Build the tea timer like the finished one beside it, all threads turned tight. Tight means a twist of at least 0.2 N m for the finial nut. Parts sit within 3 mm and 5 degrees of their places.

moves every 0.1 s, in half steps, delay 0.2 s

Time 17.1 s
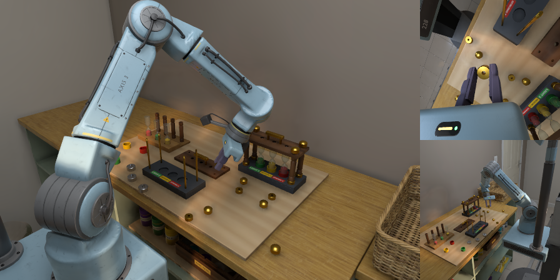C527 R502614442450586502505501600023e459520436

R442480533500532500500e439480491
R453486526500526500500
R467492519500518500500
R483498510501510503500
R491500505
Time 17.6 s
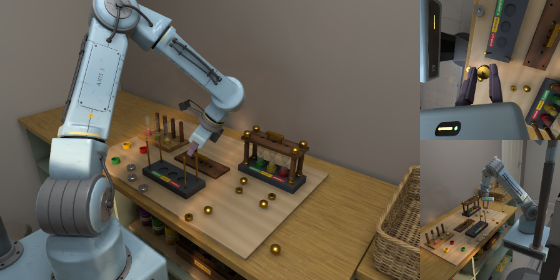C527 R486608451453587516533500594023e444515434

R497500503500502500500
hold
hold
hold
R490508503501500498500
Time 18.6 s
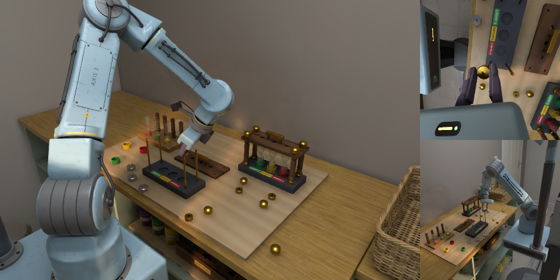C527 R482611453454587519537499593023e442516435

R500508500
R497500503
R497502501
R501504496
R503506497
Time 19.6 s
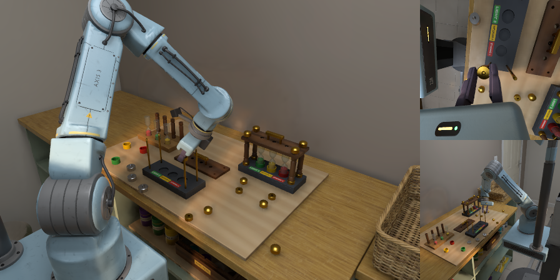C527 R481616453454587519537499593022e442518438

R500540500
R502552501e511538537
R502556501
R500562500
R500560500
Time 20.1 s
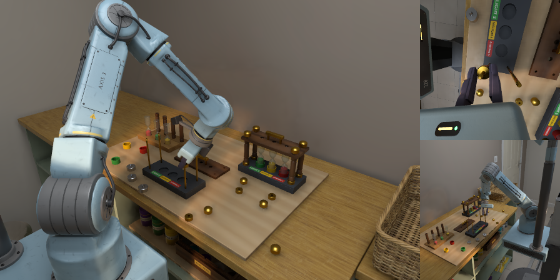C527 R481623453454587519537499593022e444523443

R502554501
R502548501
R503536499
R502520501
R502508501
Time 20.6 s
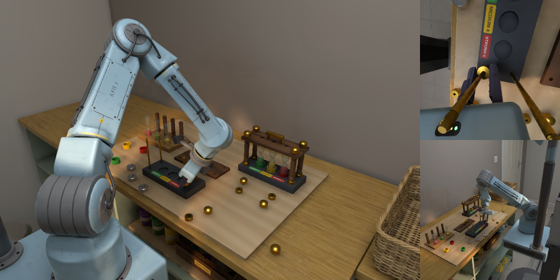C527 R481640453454587519537499593022e450536453

R502502501
hold
hold
R502500501501500498510
hold
hold
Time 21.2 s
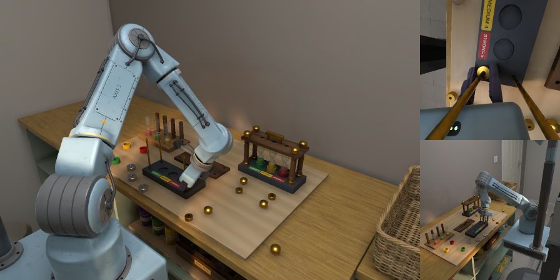C527 R481642453454587519537499593023e450537453

hold
R499492502
R501480503
R501462503e486476486
R500442500499500502500e483460474
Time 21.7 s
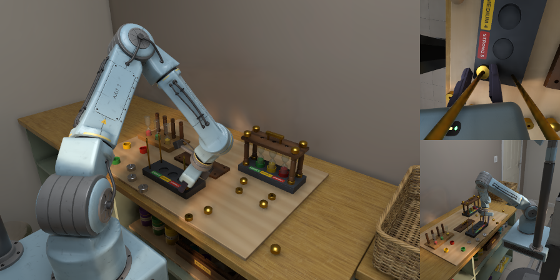C527 R482641453454587519537499593033e450536453

R498422499e481444456
R501404498500498504500e480434442
R503400488502498505504e485432434
R504404474502500505500e492432428
R506446453e508456447
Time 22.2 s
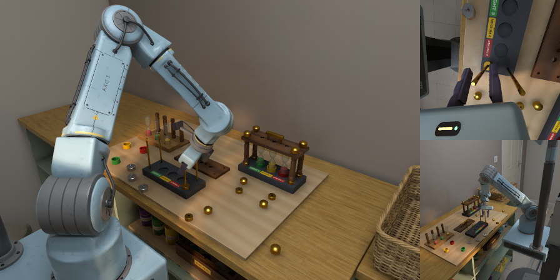C527 R482620453453586519536500593033e445520439

R509510435500500504500e534492485
R511560429502500505500e555524518
R511582429502500505500
R508586436
R509588445501498503500
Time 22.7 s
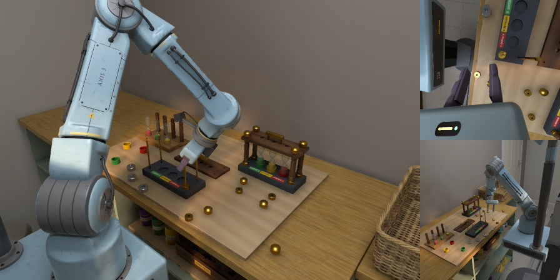C527 R484619438449584521537499593037e455519436

R506576457
R504560474499500502500
R500540489
R501522498499500502500
R500510500e503514510
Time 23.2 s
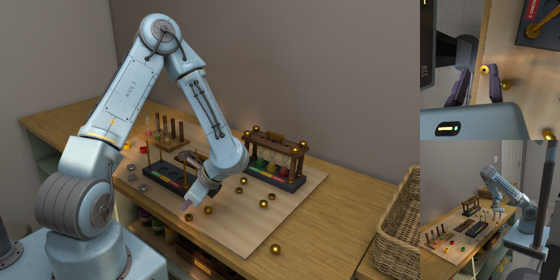C527 R485638427447582521536499593037e470531443

hold
hold
hold
hold
R501516498
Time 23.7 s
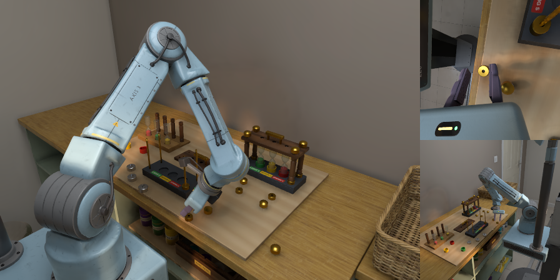C527 R485641426446582521536500593037e471535445

R500530494
R500532494
R500524496498502499500
R499514497
R498504499500500500500
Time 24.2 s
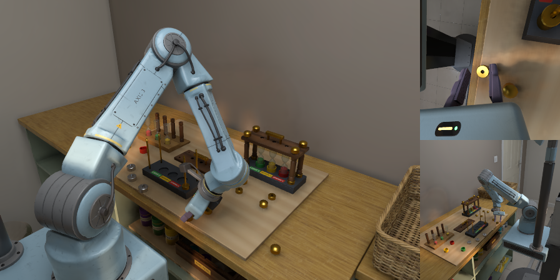C527 R485647425446582521536500593037e475540447

hold
R500498500500500500463
hold
R500500500
hold
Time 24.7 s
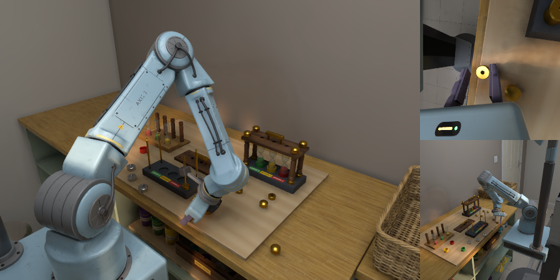C527 R485648425447582521536500593029e475540447

R502500501
R507494509
R516484519
R522466526500502500500
R523448529500504500500
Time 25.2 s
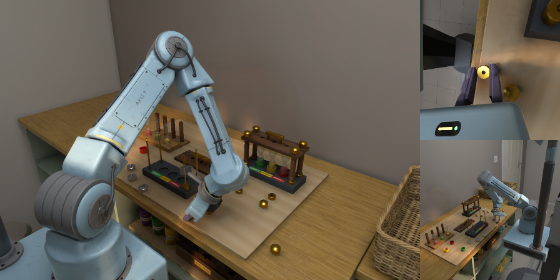C527 R486647426446582521536500593023e474539447

R510426523503508499500e459442473
R496408520503510499500e444428463
R484404524500512500500
R474406533499512502500
R463416543500512500500
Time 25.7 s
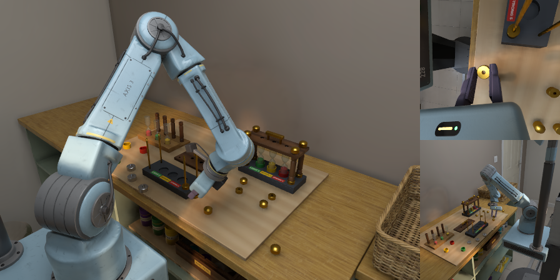C527 R489631432449582524541499591023e465527441

R460428553500512500500
R451440564500510500500e419466472
R444452570500510500500e417478482
R442468576500512500500e424492491
R440480580502512501500e427500499
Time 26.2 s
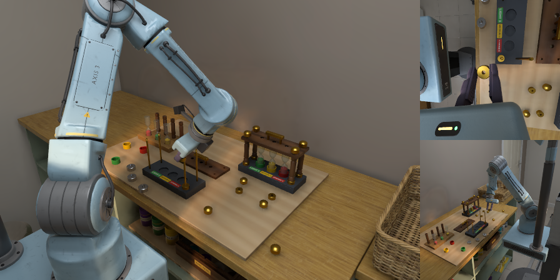C527 R478607447452583530552500585023e439510428

R438494579502512501500e432510509
R439502577500512500500e433518516
R442512574500510500500e437526522
R447518569500510500500e443530525
R460518553500508500500e457526522
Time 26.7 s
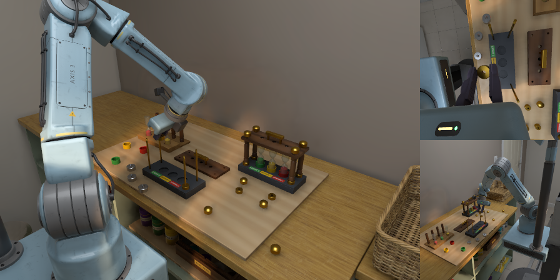C527 R461604469456583535562500579023e420514431

R473518536503506499500e469522518
R487514516e484514513
R494510509e493510508
hold
hold
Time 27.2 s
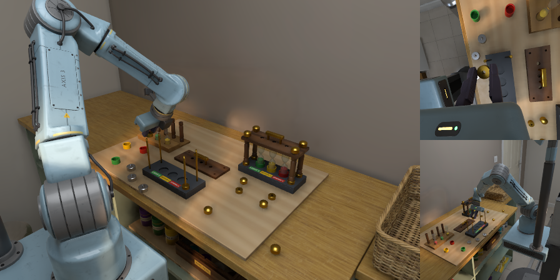C527 R453608480458582538566499575023e412519436

hold
hold
R491506507
R482510512499500502500
R483514510
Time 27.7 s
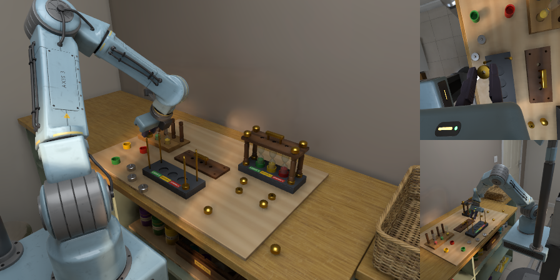C527 R452609481458582538566499575023e412519436

R493516506
R500518500
R503518499
R500508500
R497500503
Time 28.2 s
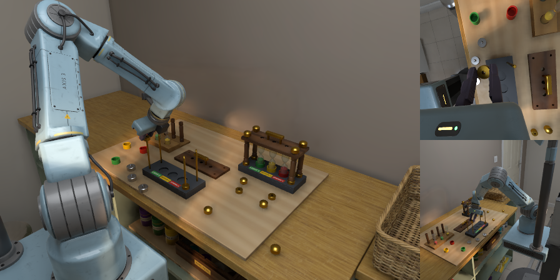C527 R450614483457582538566499575023e411523439

R498500499
R502502494
R503506497
R500508500
hold
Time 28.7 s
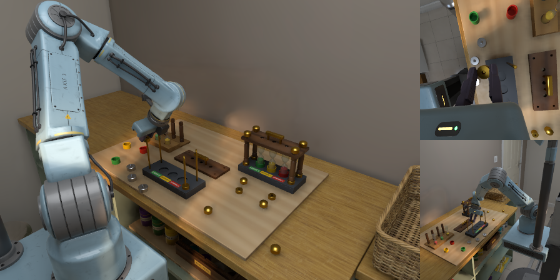C527 R450614483457582538566499575023e411523439

hold
hold
R500520500
R500540500
R502554501
R502558501e502542539
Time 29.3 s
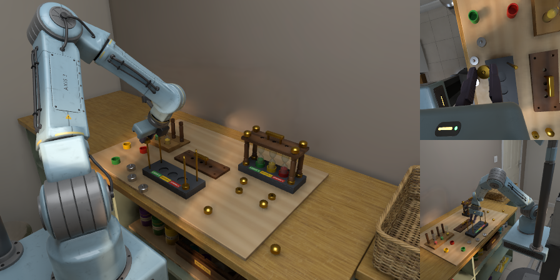C527 R450617483457582538566499575023e411524440

R500562500e501548541
R500562500e502546538
R503556499e506542533
R503548499
R502534501
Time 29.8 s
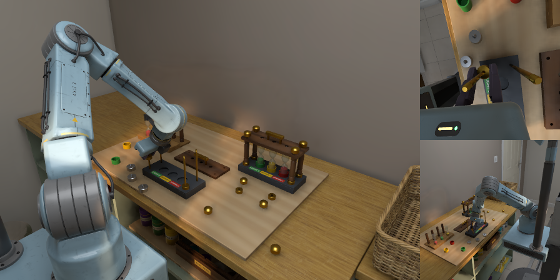C527 R450634483457582538566500575023e412538452

R502520501
R502510501
hold
hold
R502500501501500498510
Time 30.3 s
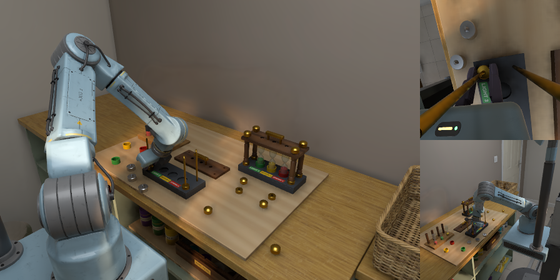C527 R450641483457582538566500575023e413542456

hold
hold
hold
R500492500
R501480503
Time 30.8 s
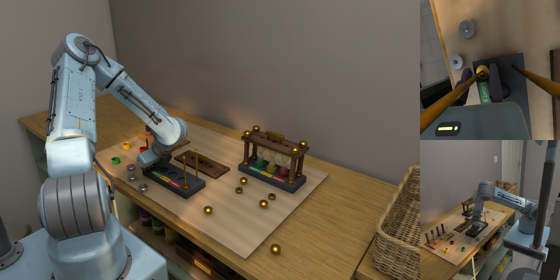C527 R450641483458582538566499575033e413543455

R508464497499504502500
R521450485499512502500
R539438472502520501500e511452468
R551428464502524501500e517446462
R561428462501526503504e524444460
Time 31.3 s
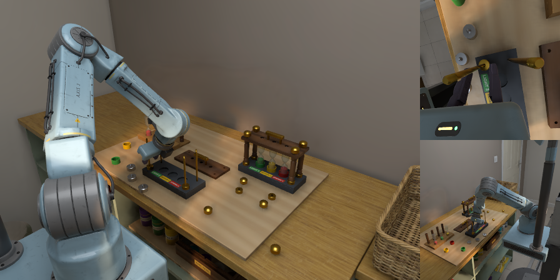C527 R455630480461582542572499569033e415534450

R568432460501528503500e532450463
R577438458502530501500
R584446458502530501500
R589458460502528501500
R593470462502528501500
